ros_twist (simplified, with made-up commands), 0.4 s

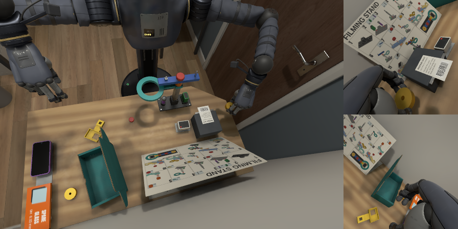R 440 -360 331, 0 0 -100, 99 17 0, 44, tips 15 17 124, 24 76 125, 6 76 126, -10 40 66, -21 39 59. L 535 290 131, 0 -2 -100, -85 52 -1, 35, tips 15 -18 124, 24 -68 126, 6 -68 125, -10 -41 58, -22 -40 53. Base. Camera 750 -140 784, -33 20 -92, 24 96 12

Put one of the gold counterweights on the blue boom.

right_twist: {linear: {x: 0.000, y: 0.000, z: 0.000}, angular: {x: 0.00, y: 0.00, z: 0.00}}
right_gripper: {position: 0.044}
right_thumb: {thumb_x: 0.000, thumb_y: 0.000, thumb_z: 0.000}
right_index: {index_x: 0.000, index_y: 0.000, index_z: 0.000}
right_middle: {middle_x: 0.000, middle_y: 0.000, middle_z: 0.000}
right_ring: {ring_x: 0.000, ring_y: 0.000, ring_z: 0.000}
right_little: {little_x: 0.000, little_y: 0.000, little_z: 0.000}
left_twist: {linear: {x: -0.066, y: -0.139, z: 0.190}, angular: {x: 0.04, y: 0.01, z: 0.01}}
left_gripper: {position: 0.020}
left_thumb: {thumb_x: 0.000, thumb_y: 0.000, thumb_z: 0.000}
left_index: {index_x: 0.000, index_y: 0.000, index_z: 0.000}
left_middle: {middle_x: 0.000, middle_y: 0.000, middle_z: 0.000}
left_ring: {ring_x: 0.000, ring_y: -0.001, ring_z: -0.003}
left_little: {little_x: 0.000, little_y: 0.000, little_z: 0.000}
cmd_vel: {linear: {x: 0.000, y: 0.000}, angular: {z: 0.000}}
